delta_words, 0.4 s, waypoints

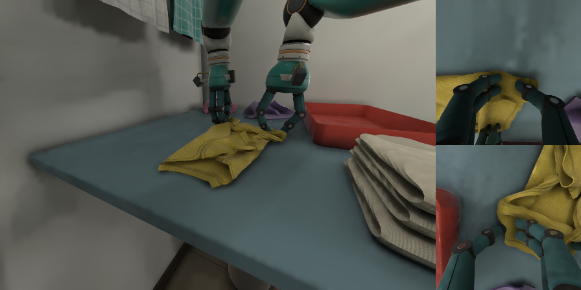R 146 105 354, -7 100 1, -99 -7 11, 21, tips 0 -20 145, 12 18 146, -12 18 146. L 18 103 439, 10 99 -4, 41 -1 91, 22, tips 0 20 146, 12 -19 147, -12 -19 147. Base. Head 17 23. Camera 123, 0 39 92, 100 0 0

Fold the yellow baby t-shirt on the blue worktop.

R left 4 down 2 away 1 tipaway 0 close 10t500505500i500496500m500496500 L down 2 tipaway 0 open 2t500501500i500499500m500500500
